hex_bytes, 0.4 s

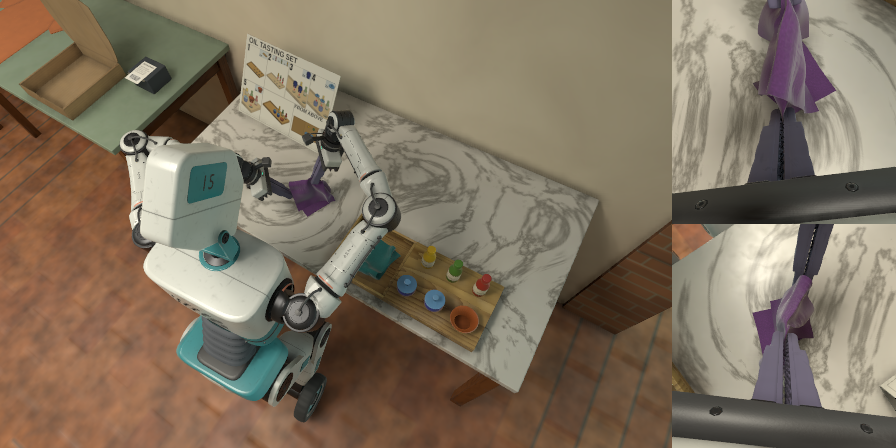R -140 1117 791, -38 92 -9, -22 0 98, 4. L -237 1195 787, 53 84 12, 21 0 -98, 2. Base. Camera 1246, -6 87 48, 100 6 0

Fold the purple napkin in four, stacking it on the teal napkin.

800800800800800800F5284B87B60F800800800FED800800800
